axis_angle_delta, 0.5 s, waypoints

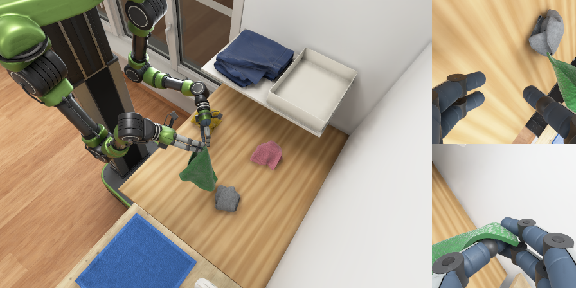R 554 -19 435, 86 45 -24, 45 -48 75, 0, tips 0 0 142, 12 5 148, -12 -5 144. L 449 156 142, 47 -39 -79, 62 -49 61, 39, tips 0 29 146, 12 -27 147, -12 -28 146. Base. Camera 870 -376 1241, -30 43 -85, 77 64 5

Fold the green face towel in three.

right position: -0.1 0.1 0.1; rotation: 0.76 0.64 0.12 21.7; gripper: 0.0; thumb: 0.0 2.4 -1.7; index: 0.0 -2.6 -1.5; middle: 0.0 -1.9 -1.2
left position: 0.0 0.0 0.0; gripper: 3.9; thumb: 0.0 0.0 0.0; index: 0.0 0.0 0.0; middle: 0.0 0.0 0.0
base: 0.0 0.0 0.0
